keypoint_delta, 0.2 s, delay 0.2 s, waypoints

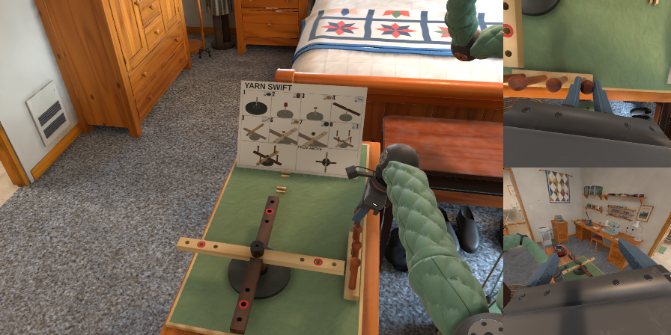R 393 297 1142, -78 7 -62, -61 -28 74, 110. L 236 833 823, -34 93 14, 37 -1 93, 23. Camera 964, -4 62 78, 100 6 0

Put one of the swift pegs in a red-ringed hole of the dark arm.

R500500500501500500501500500 L460455510495501488504501511
